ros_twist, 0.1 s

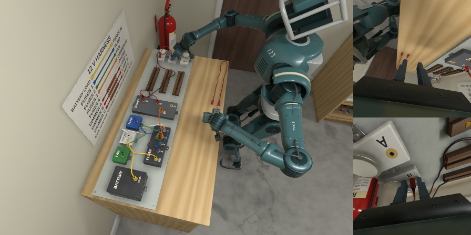R 632 -196 53, 51 -9 -85, 18 98 1, 26. L 311 282 148, 6 -62 -79, 100 9 1, 26. Base. Camera 375 860 1019, 11 -52 -85, -97 -22 1

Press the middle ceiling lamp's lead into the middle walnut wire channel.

right_twist: {linear: {x: -0.017, y: 0.002, z: 0.034}, angular: {x: 0.00, y: 0.00, z: 0.00}}
right_gripper: {position: 0.026}
left_twist: {linear: {x: 0.000, y: 0.000, z: 0.000}, angular: {x: 0.00, y: 0.00, z: 0.00}}
left_gripper: {position: 0.026}
cmd_vel: {linear: {x: 0.000, y: 0.000}, angular: {z: 0.00}}
